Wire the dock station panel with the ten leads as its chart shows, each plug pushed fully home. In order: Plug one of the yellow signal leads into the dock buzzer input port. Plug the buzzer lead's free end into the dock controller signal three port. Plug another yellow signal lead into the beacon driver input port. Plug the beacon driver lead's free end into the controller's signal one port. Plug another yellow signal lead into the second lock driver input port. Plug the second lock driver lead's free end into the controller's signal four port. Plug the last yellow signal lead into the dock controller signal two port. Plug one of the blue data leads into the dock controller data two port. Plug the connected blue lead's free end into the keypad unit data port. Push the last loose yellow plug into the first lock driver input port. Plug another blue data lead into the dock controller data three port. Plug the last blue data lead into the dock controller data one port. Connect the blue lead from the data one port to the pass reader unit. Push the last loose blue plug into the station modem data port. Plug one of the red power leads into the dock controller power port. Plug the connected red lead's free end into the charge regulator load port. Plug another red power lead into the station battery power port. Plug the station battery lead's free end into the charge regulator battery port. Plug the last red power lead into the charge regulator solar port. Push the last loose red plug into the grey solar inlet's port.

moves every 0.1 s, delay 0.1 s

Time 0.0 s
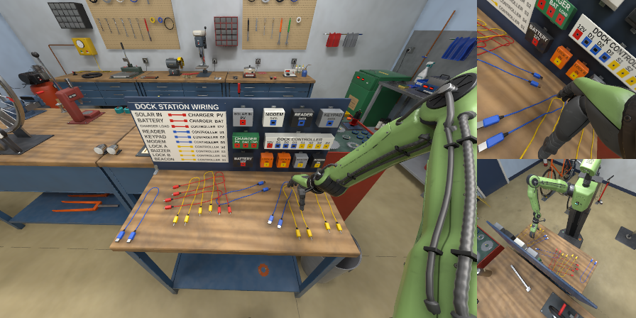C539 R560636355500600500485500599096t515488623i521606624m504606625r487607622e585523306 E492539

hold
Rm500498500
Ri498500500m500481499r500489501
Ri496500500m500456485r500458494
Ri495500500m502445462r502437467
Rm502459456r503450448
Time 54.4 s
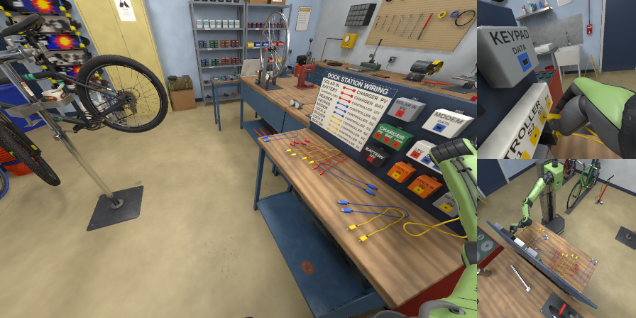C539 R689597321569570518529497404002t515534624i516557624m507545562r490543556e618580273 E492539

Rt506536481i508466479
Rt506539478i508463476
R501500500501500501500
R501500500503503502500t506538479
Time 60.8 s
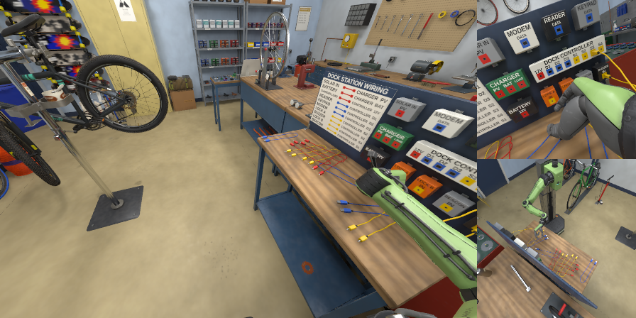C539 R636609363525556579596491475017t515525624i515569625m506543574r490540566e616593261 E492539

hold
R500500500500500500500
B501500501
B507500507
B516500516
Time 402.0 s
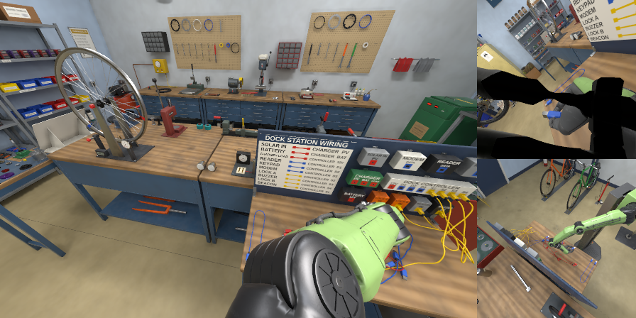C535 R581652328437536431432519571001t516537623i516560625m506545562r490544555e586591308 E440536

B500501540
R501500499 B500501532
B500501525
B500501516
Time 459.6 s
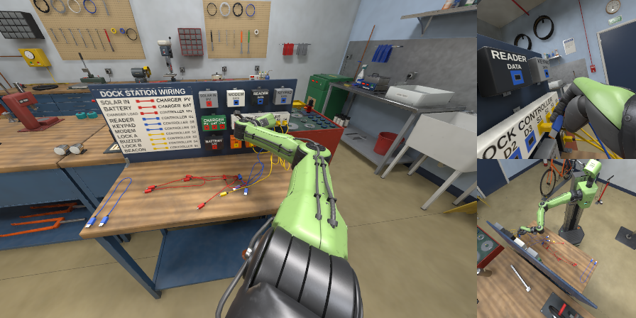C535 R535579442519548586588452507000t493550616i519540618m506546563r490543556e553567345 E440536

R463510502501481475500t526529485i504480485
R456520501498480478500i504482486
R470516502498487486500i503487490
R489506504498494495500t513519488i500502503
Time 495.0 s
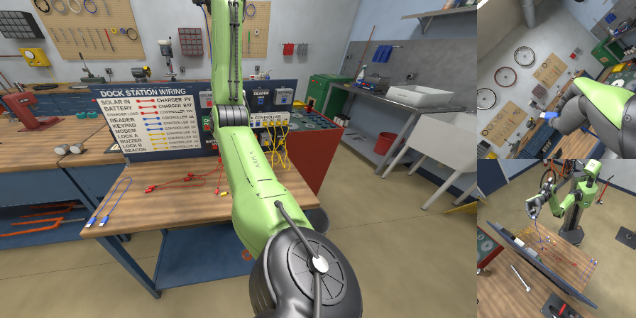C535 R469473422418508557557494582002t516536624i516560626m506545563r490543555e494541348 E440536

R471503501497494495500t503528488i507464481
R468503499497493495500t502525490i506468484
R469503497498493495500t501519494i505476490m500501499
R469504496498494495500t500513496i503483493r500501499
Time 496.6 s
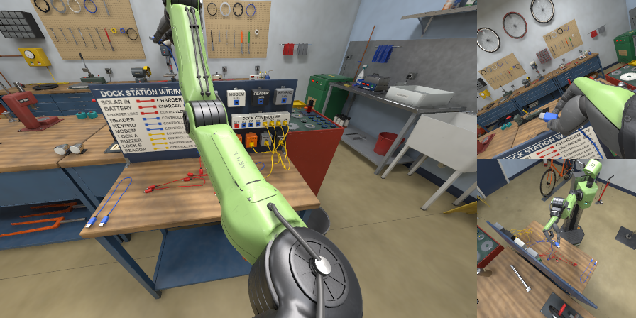C535 R434498420418549530531493595005t517532625i516557625m506545563r490544555e481538342 E440536

R515527504497501490500
R516526504496500489500
R517526503496500489500
R518525502497501490500
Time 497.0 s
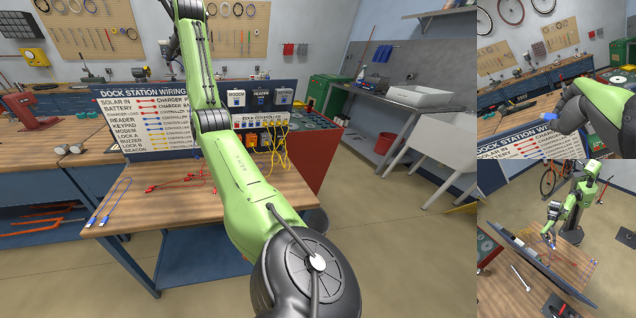C535 R440511422427563528530493595005t517532625i516557625m506545563r490544555e484544345 E440536

R518525502497501490500
R519524503497501490500
R520523503497501490500
R521523502497502491500
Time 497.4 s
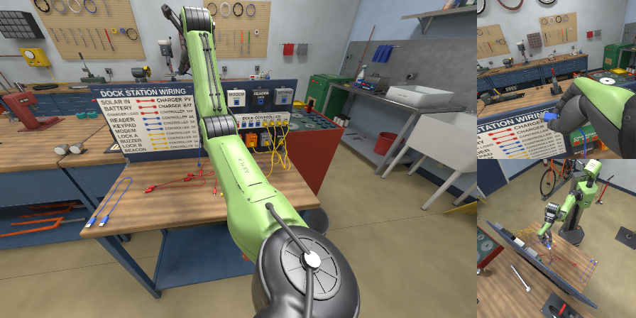C535 R449522423438574526531492595005t517532625i516557625m506545563r490544555e487549347 E440536

R521523502497503492500
R522523502497504493500
R522522502497505494500
R522522501497505494500
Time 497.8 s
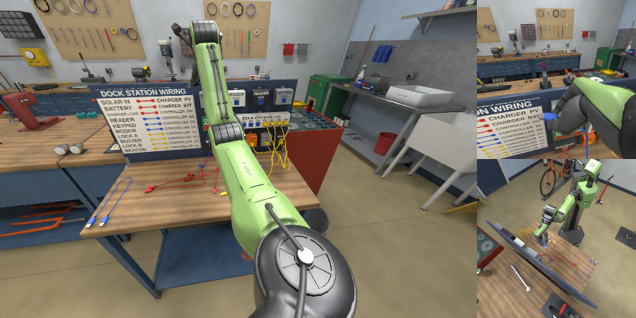C535 R458532425449582525534492594005t517532625i516557625m506545563r490544555e492555349 E440536

R523522500497505494500
R524521500497506494500
R523520500498506494500
R518515499498505495500
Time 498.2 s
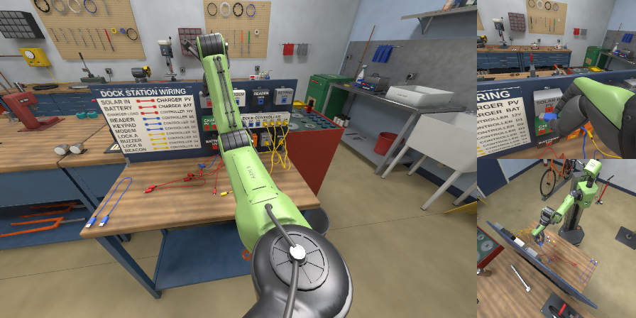C535 R469542425458587526541493591005t517532625i516557625m506545563r490544555e499562351 E440536

R513510498499504497500
R507505499
hold
R500500499499500500500
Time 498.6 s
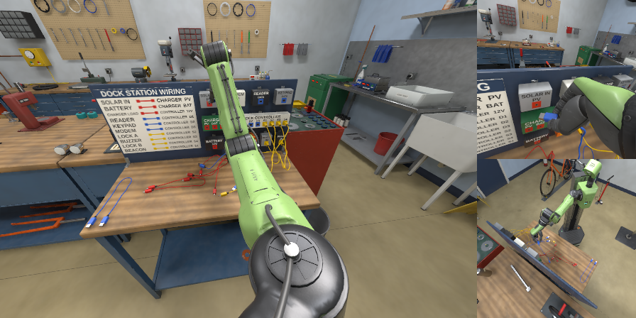C535 R475547425464589527546492588005t517532625i516557625m506545563r490544555e503566352 E440536

hold
Ri502485495r500499500
hold
hold
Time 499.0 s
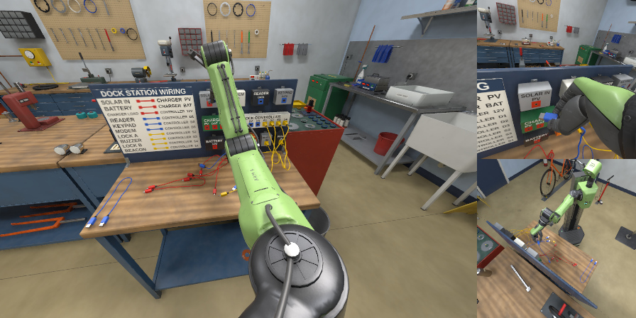C535 R475547425464590526546493589005t517532625i516558626m506545563r490544555e503565352 E440536

hold
hold
hold
hold
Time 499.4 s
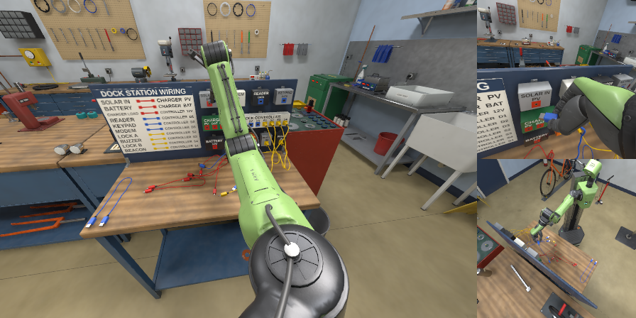C535 R475547425464590526546493589005t517532625i516558626m506545563r490543555e503565352 E440536

hold
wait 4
R509501501501504501500t501520493i504479491
R519502503502510502500t501522492i504477490
R531503504504515503500
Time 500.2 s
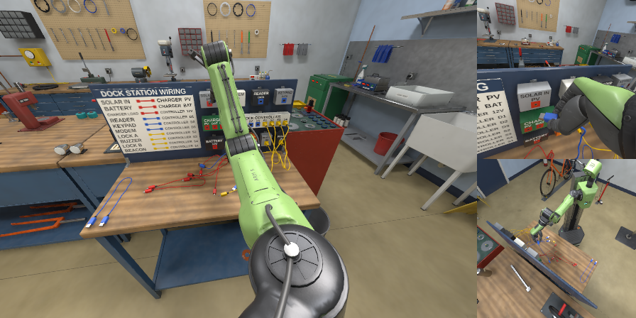C535 R476547425464589527548492587004t517532625i516558626m506545563r490543555e504566352 E440536

R539503503506519504500
R541502501507521504500
R541502500508521504500
R540505501509522503500
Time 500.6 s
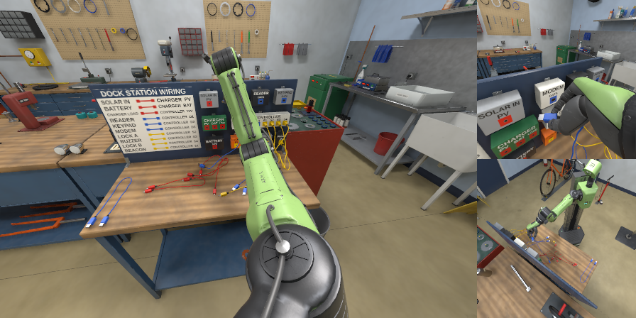C535 R492548427469584544570489571004t515533625i519557626m506545563r490543555e516570352 E440536

R539510502508522503500
R531520503506521503500t504522492i501477489
R523530503503520503500
R516537502501518503500
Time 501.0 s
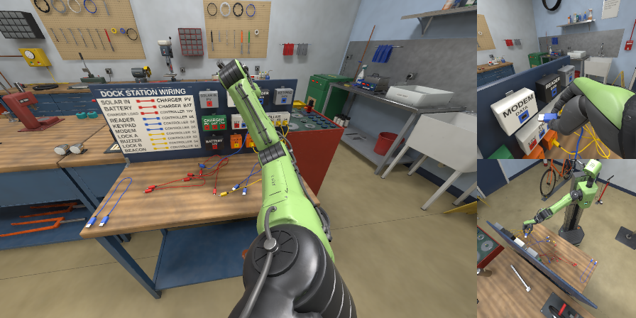C535 R508553429482577562589487543004t515533625i519557626m506545563r490543555e530573351 E440536

R511540500500517503500
R510542500500515503500
R510541503500513503500
R509538510500510504500t505522492
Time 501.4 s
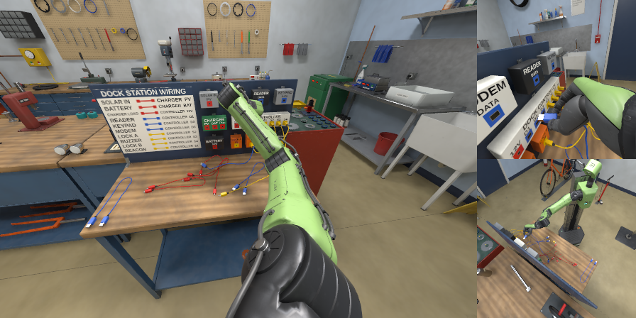C535 R515570430495575566598491519004t516533625i519557626m506545563r490543555e535578349 E440536

R508534517500507505500
R505524518500503505500t505525491i502475488
R501513515500499503500t504529488i503471485
R499504508t504533485i505468482
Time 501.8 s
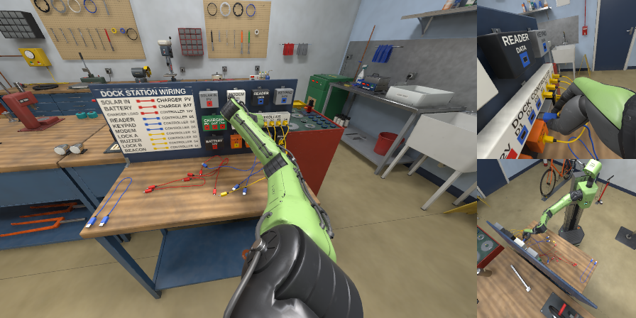C535 R518585437496575566600498508004t518532625i518557626m506545563r490543555e534581348 E440536

R500500502t503533486i506470484
R500499500t500524491i504477489m500500499r500501499
R500500500500500500500t498522492i504479490
R500500501500499499500r500500501
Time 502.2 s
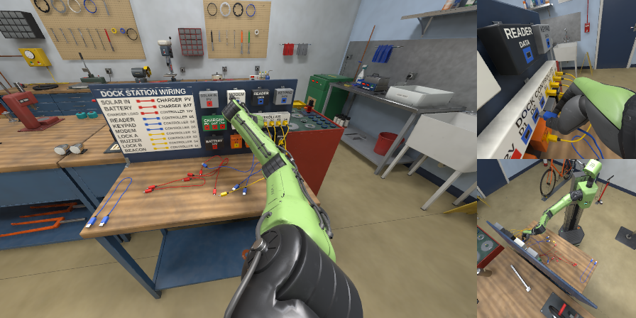C535 R518586439495575566600499510003t521533625i516557626m506545563r490543555e533582349 E440536

R500498503495491492500i503477490r500499501
R500497504491485486500
R500498504494488490500
R499500504
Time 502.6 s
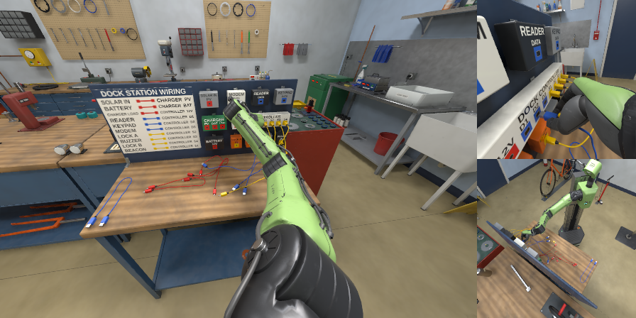C535 R518586440495579561597489522004t519533625i516558626m506545562r490543556e534581349 E440536

R499500504501498500500
R499500503
Rt498521493m500500501
hold
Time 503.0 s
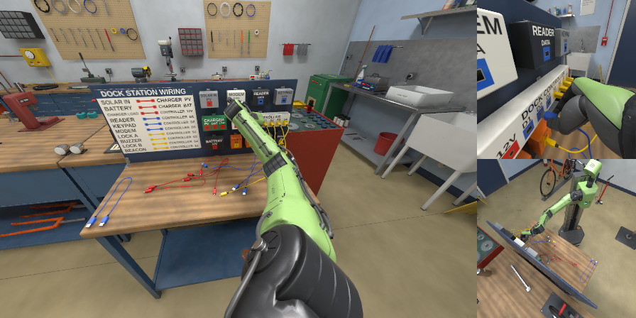C535 R518586441495580560595486527004t519533625i516558626m506545562r490543556e534581349 E440536

hold
Rt499524491i505475489
Rt500528488i506471485
Rt501532485i507467482
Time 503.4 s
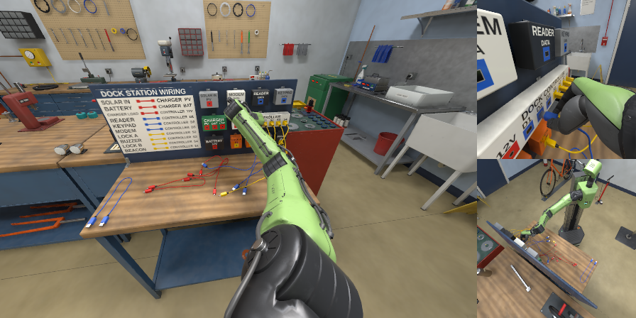C535 R518586441495580560595486527004t518533625i516558626m506545562r490543556e534581349 E440536

Rt501536482i508463478
R500501500501501501500t502540478i509459473
R500502500501503503500t502542476i510457471
R500502501501504504500t502541477
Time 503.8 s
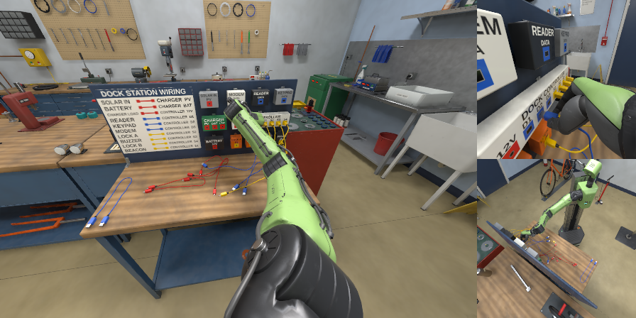C535 R518586441495580560596487526003t518534624i516558626m506545562r490543556e534581349 E440536

R500501502502503503500t500533484i508462478m500500499r500501499
R500501503502501502500t500526489i507466482
R499501503502500501500t501529487i508463480
Rt502534483i509460476
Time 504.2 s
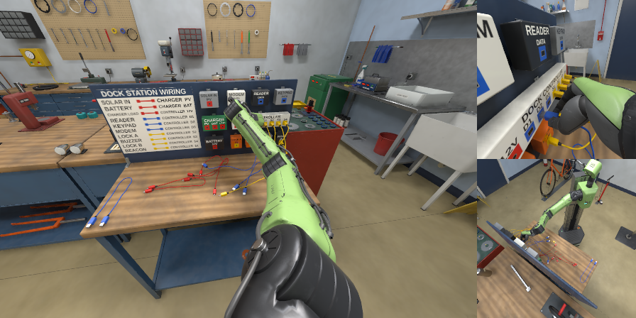C535 R518586442493578563597491522002t517535624i516559626m506545562r490544555e533581349 E440536

Rt503538480i510457473m500500501r500499501
Rt503540478i510455470
R500501502
Ri510456471
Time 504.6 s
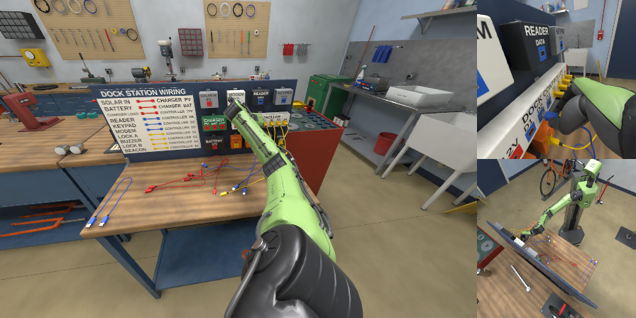C535 R517586442493577563597491522002t516535624i516559626m506545562r490543556e533581349 E440536

R499501502501501502500t504537480i510457472
R498502501503503504500t503535481i509457473
R498502501504503504500t503535482i509458474
R498502503
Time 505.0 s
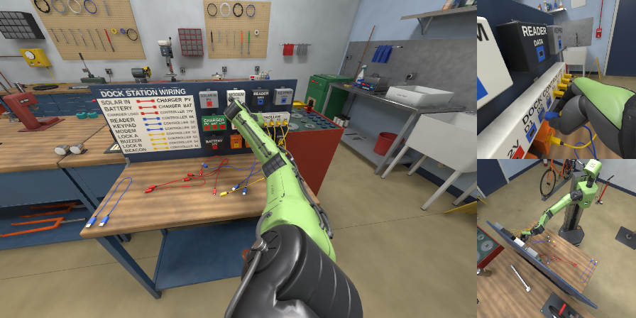C535 R517586442492575565598494519002t516536624i515560626m506545563r490543556e533582349 E440536

R498501504502500502500t503534483i509458475
R498502505
hold
hold
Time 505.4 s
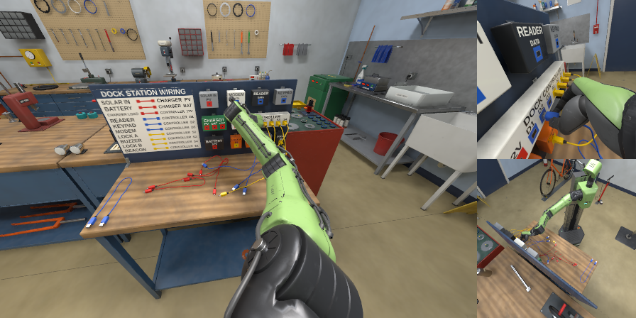C535 R517586443491573568598496517002t515536624i515560626m506545563r490543556e533582349 E440536

Rt504533484i509459476
hold
R498501503501499500500
R498502503502500500500
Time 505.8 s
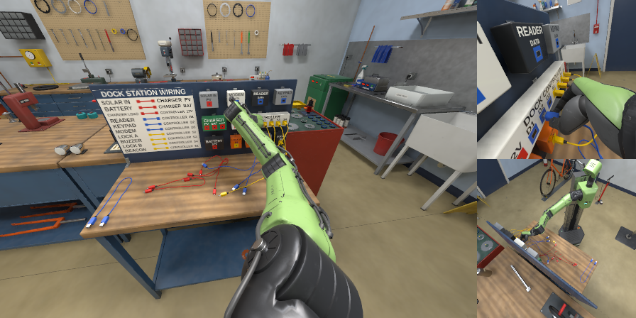C535 R517586443491573568598496517002t515536624i515560626m506545563r490543556e533582349 E440536

R497502503503500500500
R497502504502499500500
R497502506501498500500
R497502507
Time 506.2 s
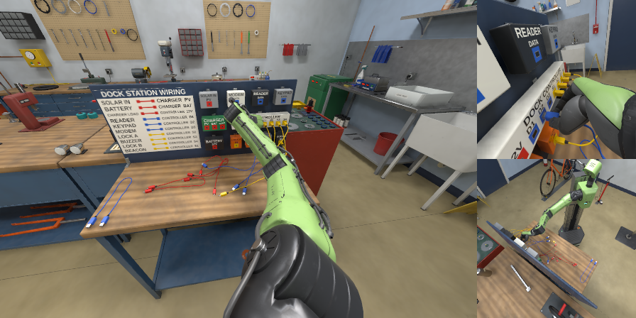C535 R517586444491571570598496517002t515536624i515560626m506545563r490543556e533582349 E440536

R497502507500498500500
R497502508501498500500
R497503508501498500500
R497503507t505535482i508460478
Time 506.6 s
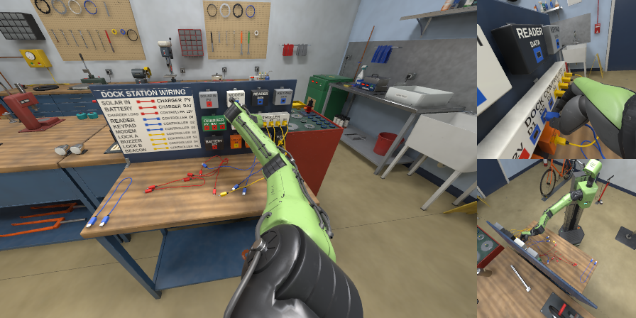C535 R517586445490571570598496518002t515536624i515560626m506545563r490543556e533582349 E440536

hold
hold
hold
hold
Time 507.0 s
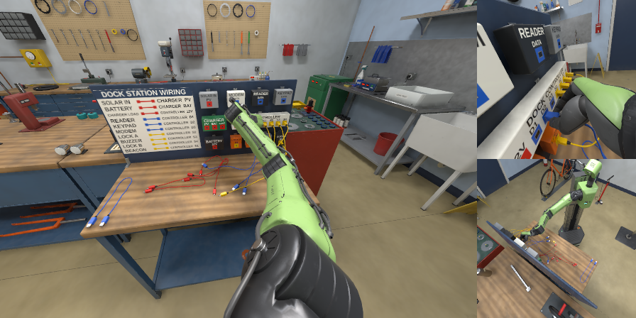C535 R517586445489571570598496519002t515537623i515561626m506545563r490543556e533582349 E440536

hold
R498503502499499499500t502519493i504477492
R499502500498499498500t500499500i500499500
R499502500t500499500i500501500
R499501500t499498500i500503500
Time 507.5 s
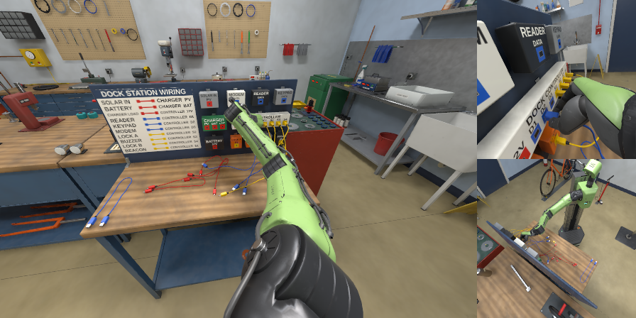C535 R517586444491572568598495519004t516535624i515562627m506545563r490543556e533582348 E440536

R499500499t499497499i500503499
R500498498500500499500t499493500i499505499m500500502r500499502
R500491493500501499500i500504499m500498507r500498506
R499483486500502499500i500502499m500499504r500497507
